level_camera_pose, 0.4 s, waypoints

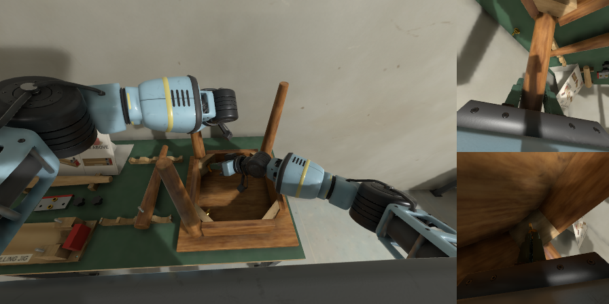R -59 538 401, -78 52 36, -60 -44 -67, 3. L -129 365 457, -56 66 50, -67 0 -75, 37. Base. Camera 615, 0 75 66, 100 0 0
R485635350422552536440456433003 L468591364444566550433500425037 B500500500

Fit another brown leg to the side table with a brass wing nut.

R486635350422552536440456434000 L468594364445568549433500426027
